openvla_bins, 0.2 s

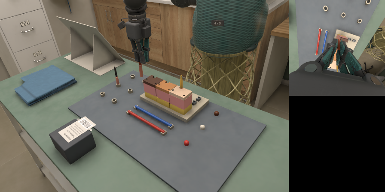R -10 -153 885, 10 81 58, 69 -48 54, 9. Base. Camera 618, -10 -81 -58

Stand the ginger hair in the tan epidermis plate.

161 127 114 128 128 128 0 128 128 128
